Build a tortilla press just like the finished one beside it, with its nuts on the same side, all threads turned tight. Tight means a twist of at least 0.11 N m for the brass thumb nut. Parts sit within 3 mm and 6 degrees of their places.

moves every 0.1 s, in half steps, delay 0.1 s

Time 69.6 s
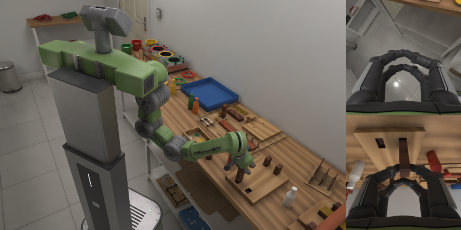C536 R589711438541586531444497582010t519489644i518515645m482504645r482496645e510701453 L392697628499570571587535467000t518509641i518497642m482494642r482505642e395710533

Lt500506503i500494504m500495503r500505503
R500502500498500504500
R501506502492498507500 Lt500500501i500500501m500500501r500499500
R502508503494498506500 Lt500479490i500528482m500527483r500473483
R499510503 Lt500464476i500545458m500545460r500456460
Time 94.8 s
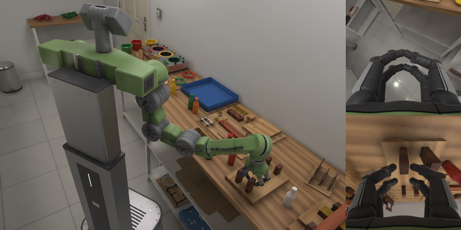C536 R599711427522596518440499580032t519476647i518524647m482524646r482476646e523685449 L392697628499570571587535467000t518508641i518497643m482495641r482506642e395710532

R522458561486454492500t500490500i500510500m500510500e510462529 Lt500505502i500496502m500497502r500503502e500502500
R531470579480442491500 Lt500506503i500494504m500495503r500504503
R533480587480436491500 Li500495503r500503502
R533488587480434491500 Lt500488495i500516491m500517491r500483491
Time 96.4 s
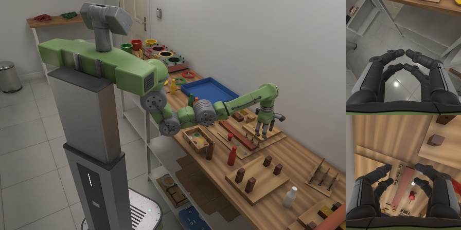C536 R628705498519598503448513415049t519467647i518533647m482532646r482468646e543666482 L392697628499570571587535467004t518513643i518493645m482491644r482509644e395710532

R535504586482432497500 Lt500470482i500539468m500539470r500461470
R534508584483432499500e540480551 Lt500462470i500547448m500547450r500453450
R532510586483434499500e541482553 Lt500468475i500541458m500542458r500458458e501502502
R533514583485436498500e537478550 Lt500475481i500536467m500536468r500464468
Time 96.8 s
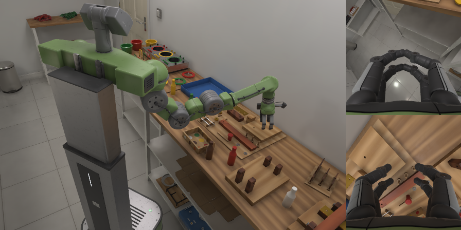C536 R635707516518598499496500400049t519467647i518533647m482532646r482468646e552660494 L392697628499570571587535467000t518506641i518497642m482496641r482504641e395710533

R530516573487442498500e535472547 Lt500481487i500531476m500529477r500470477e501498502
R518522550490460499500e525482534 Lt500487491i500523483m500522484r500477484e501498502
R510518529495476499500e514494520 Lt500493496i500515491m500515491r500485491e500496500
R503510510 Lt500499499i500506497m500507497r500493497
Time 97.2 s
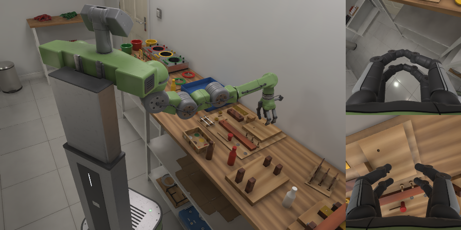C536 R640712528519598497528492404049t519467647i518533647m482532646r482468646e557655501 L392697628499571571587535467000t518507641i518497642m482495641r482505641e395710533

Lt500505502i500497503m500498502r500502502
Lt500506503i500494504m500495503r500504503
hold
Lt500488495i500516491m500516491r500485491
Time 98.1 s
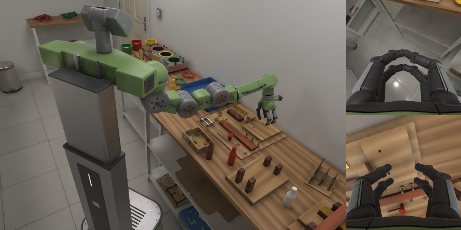C536 R641712529519598497528492404049t519467647i518533647m482532646r482468646e557655501 L392697628499571571587535467000t518507640i518497642m482495640r482505641e395710532

R496498498 Lt500487491i500523483m500522486r500478485
Lt500493496i500515491m500515493r500485492
Lt500499499i500506497m500507498r500493498
Lt500505502i500497502m500498502r500502502
Lt500506503i500494504m500495503r500504503
Li500495503
Lt500487494i500518489m500517490r500482489 B500500501
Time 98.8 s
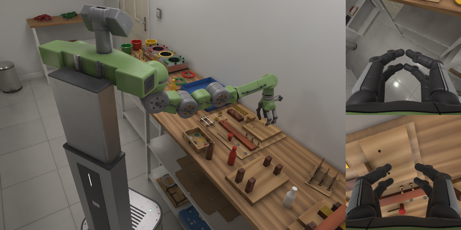C536 R641712529519598497528492404049t519467647i518533647m482532646r482468646e557655501 L392697628499571571587535467004t518513643i518493646m482491644r482509644e395710532

Lt500469480i500540465m500539467r500461467 B496496509
Lt500462469i500546448m500546450r500455450 B488487525
Lt500469477i500540460m500540461r500460461 B479478542
Lt500475482i500534469m500534471r500466471 B473471555
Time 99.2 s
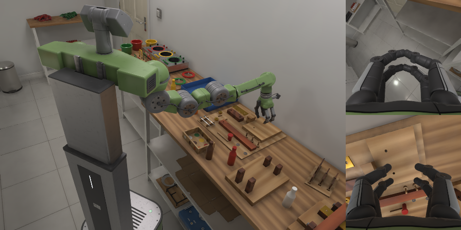C536 R639712538520598498535491407049t519467647i518533647m482532646r482468646e557656504 L383698620494571570590535473000t518506640i518498642m482495640r482504640e393710524

Lt500482488i500528478m500528480r500472480 B471468561
Lt500487492i500521485m500522487r500479487 B472468560
Lt500493496i500514492m500514493r500486493 B475473552
R497502507 Lt500499499i500505498m500506498r500494498 B482481538
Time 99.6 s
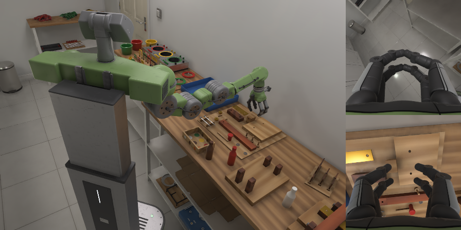C536 R632712554519598502550492414049t519467647i518533647m482532646r482468646e557655509 L367696591482570569593535489000t518507641i518497642m482495641r482505641e392710500

Lt500505503i500496503m500497503r500503503 B492491520
Lt500506503i500494504m500496503r500505503
Lt500504502
Lt500490495i500514492m500515492r500485492
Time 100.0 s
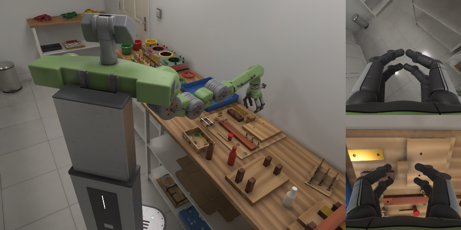C536 R630712560519598502553492416049t519467647i518533647m482532646r482468646e557655511 L363697588479571568593535492005t518513644i518492646m482491644r482509644e392710496

Lt500471483i500538470m500537472r500462472
Lt500461470i500547447m500547450r500453450
Lt500468475i500542456m500543457r500457457
Lt500474481i500537466m500537467r500463467
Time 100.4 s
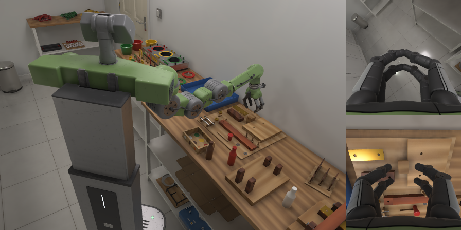C536 R630712559519598503553492416049t519467647i518533647m482532646r482468646e557655510 L364696587479570568593535492000t518505641i518497642m482496641r482504641e392710496

Lt500481486i500531474m500530476r500469476
Lt500487491i500525482m500523483r500477483
Lt500493495i500517489m500516490r500484490
Lt500498499i500507496m500508496r500492496
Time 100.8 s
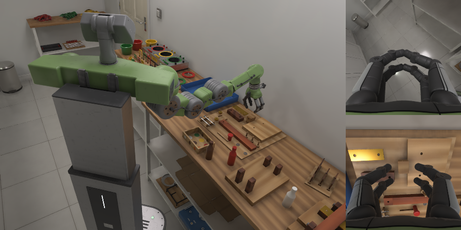C536 R630712559519598503553492416049t519467647i518533647m482532646r482468646e557655510 L363697588479571568593535492000t518507640i518497642m482495641r482505641e392710496

Lt500504502i500498502m500499502r500501502
R500510496 Lt500506503i500494503m500495503r500505503
R502526496 Li500495503
R502534496 Lt500491496i500513493m500513493r500487493
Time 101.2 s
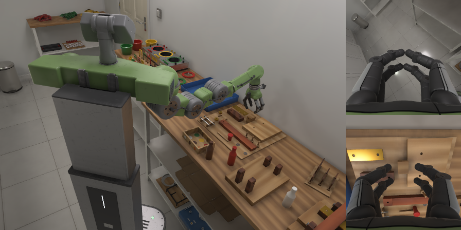C536 R631715559519598503553492416049t519467647i518533647m482532646r482468646e557657510 L364697587479570568593535492004t518513643i518493645m482491644r482509644e392710496

R501534497499502498500 Lt500472483i500537471m500536472r500464472
R498522497 Lt500461470i500547448m500546451r500454450
R498506497 Lt500467475i500542457m500541458r500458458
Lt500474481i500537466m500535469r500464468
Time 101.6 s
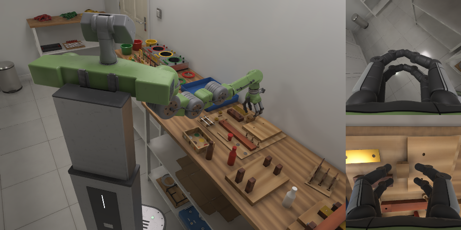C536 R631720559520598502553491415049t519467647i518533647m482532646r482468646e557659510 L364697588479571568593535492000t518506641i518497642m482496640r482504640e392710496

R496498498 Lt500480486i500531475m500529478r500471477
Lt500486491i500524483m500522486r500477485
Lt500492495i500516490m500515492r500484491
Lt500498499i500507496m500507498r500492497
Lt500504502i500498502m500499503r500501502
Lt500506503i500494504m500495504r500504504
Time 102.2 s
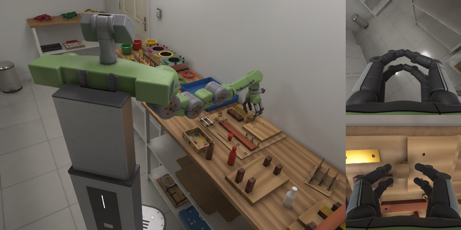C536 R631720559520598502553491415049t519467647i518533647m482532646r482468646e557659510 L364697588479571568593535492000t518509642i518496643m482494642r482506642e392710496

Lt500505502i500495503r500504502
Lt500489495i500516491m500515491r500485491
Lt500470482i500539468m500538469r500462469
Lt500461470i500547448m500546449r500454450
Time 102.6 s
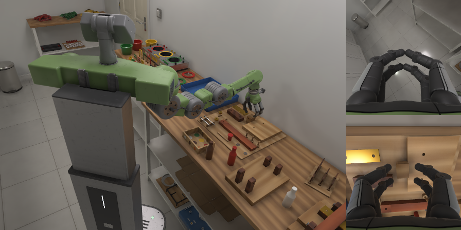C536 R631720559520598502553491415049t519467647i518533647m482532646r482468646e557659510 L364697587479571568593535492000t518508642i518498643m482495642r482505641e392710496

Lt500468475i500541457m500541459r500459460
Lt500474481i500537467m500535469r500465470
Lt500481486i500531475m500529478r500472479
Lt500487491i500524483m500522485r500478486
R496508498 Lt500493495i500515490m500515491r500486492
R496522498498498501500 Lt500499499i500506497m500507497r500494498
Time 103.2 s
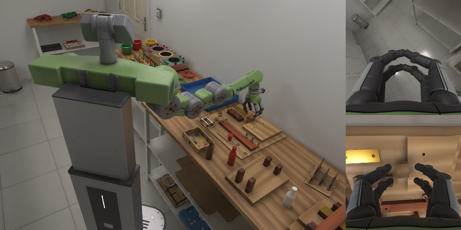C536 R631721559520598502553491415049t519467647i518533647m482532646r482468646e557659510 L364697587479571568593535492000t518508641i518498642m482494641r482504640e392710496

R496532498 Lt500504502i500497502m500498502r500503503
R499532498 Lt500506503i500494504m500496504r500505504
R496526498 Lm500497503
R496518498 Lt500488495i500516491m500517491r500483491
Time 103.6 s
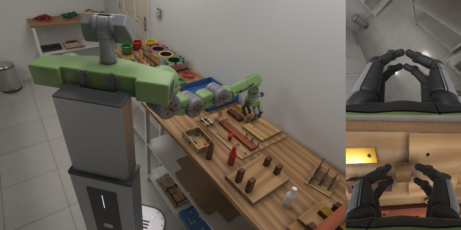C536 R631728558519598501553491416049t519467647i518533647m482532646r482468646e558661511 L364697588479571568593535492004t518513644i518493646m482491645r482509644e392710496

R496510498 Lt500470481i500539467m500540468r500461469
Lt500461469i500547447m500547449r500453449
Lt500468475i500541457m500542458r500458458
Rt500502500i500498500m500499500r500501500 Lt500474481i500536467m500536468r500464468
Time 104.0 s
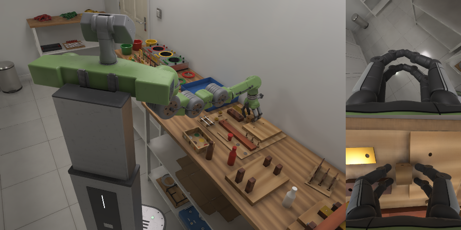C536 R631730559519598501553491416049t519467647i518533647m482532646r482468646e558662511 L364697587479571568593535492000t518506641i518498642m482496641r482504641e392710496

Rt500505500i500495500m500495500r500504500 Lt500481487i500530476m500530477r500471477
Rt500506500 Lt500486492i500523484m500523485r500478485
Rt500506500i500495500m500495500r500504500 Lt500493495i500515490m500515491r500485491
Rt500506500i500495500m500495500r500504500 Lt500499499i500506497m500507497r500493497
Rt500506500i500495500m500495500r500504500 Lt500505502i500497502m500498502r500502502
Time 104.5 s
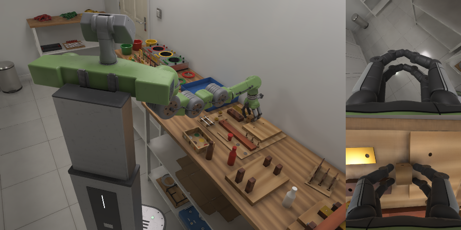C536 R631730558519598501553491416037t519474647i518527647m482527646r482472646e558662511 L364697587479571568593535492000t518508641i518497642m482495642r482505641e392710496

Rt500506500i500495500m500495500r500504500 Lt500506503i500494504m500495503r500505503
Rt500501499i500500499m500495500r500504500 Li500495503m500496502r500504502
Rt500500499m500501500r500504500 Lt500488495i500516491m500517491r500483491
Rt500507498i500492498m500493498r500506499 Lt500470481i500539467m500539469r500461469
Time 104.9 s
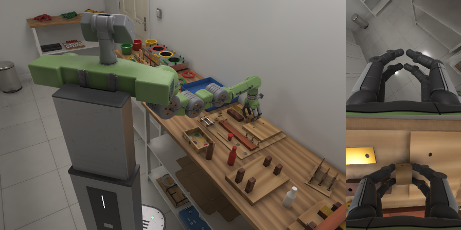C536 R631730559519598501553491416033t519477647i518526647m482524647r482475646e558662511 L364697587479571568593535492004t518513644i518493645m482491644r482509644e392710496

Rt500526490i500465486m500467485r500532486 Lt500461469i500547447m500547449r500453450
Rt500541476i500447465m500447464r500550466 Lt500468476i500541458m500542458r500458459
Rt500546468i500441452m500442451r500556453 Lt500474482i500536468m500536468r500464469
Ri500442453m500442452r500555455 Lt500481487i500530476m500530477r500471478
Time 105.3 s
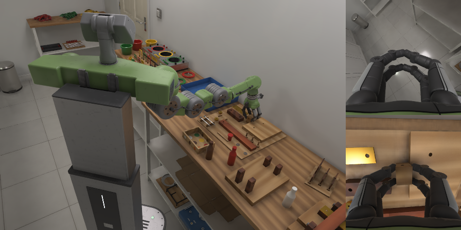C536 R631730559519598501554491416028t519480646i518524646m482523646r482479645e558662511 L364697587479571568593535492000t518506641i518498642m482495641r482504641e392710496

Rt499544469r500555456 Lt500486491i500523484m500523484r500478485
Rr500554457 Lt500492495i500515491m500515491r500485491
Rt499543471 Lt500499499i500506497m500507497r500493497
Lt500505502i500497502m500498502r500502502
Lt500506503i500494504m500496503r500505504
Li500495503r500504502
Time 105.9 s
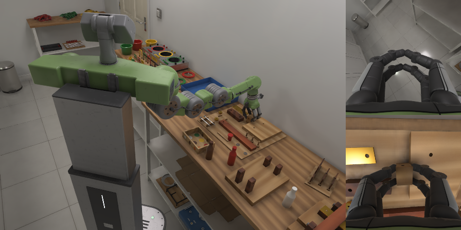C536 R631730559519598501553491416028t518480645i518524646m482523646r482479645e558662511 L364697587479571568593535492001t518512643i518495644m482492644r482507643e392710496

Lt500488495i500516491m500516491r500485491
R496494498 Lt500470481i500539467m500538469r500462469
R495492496 Lt500461469i500547447m500546449r500454450
Lt500468475i500541458m500541459r500459460
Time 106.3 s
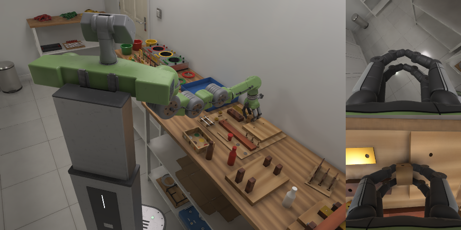C536 R631730558519598502553491416028t518480645i518524646m482523646r482479645e558662510 L364697588479571568593535492000t518507641i518498642m482496641r482504640e392710496

Lt500474481i500536468m500535469r500465470
R496496498500500500500 Lt500480487i500530476m500529478r500472479
Lt500486491i500523484m500522485r500478486
Lt500492495i500515490m500515491r500485492
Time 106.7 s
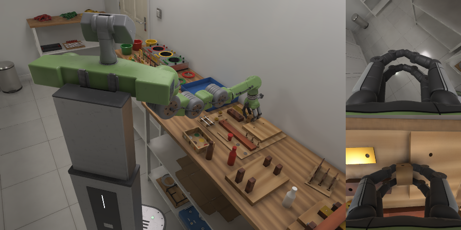C536 R631730558519598502553491416028t518480645i518524646m482523646r482479645e558662510 L364697588479571568593535492000t518507641i518497642m482494641r482504640e392710496

Lt500499499i500506497m500507497r500494498
Lt500504502i500497502m500498502r500503503
Lt500506503i500494504m500496504r500505504
Lm500497502
Lt500487493i500518489m500520489r500481489
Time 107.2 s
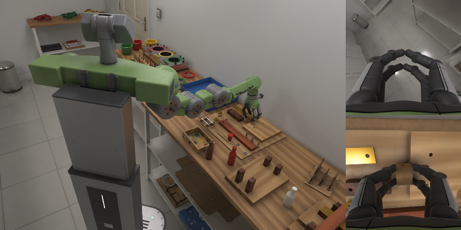C536 R631730559519598502553491416028t518480645i518524646m482523646r482479645e558662510 L364697588479571568593535492003t518512644i518494645m482491644r482508644e392710496

Lt500469479i500540465m500541466r500459466
Lt500462469i500546448m500546449r500453449
Lt500469476i500540459m500541459r500458459
R496494498 Lt500476482i500534469m500535469r500464469
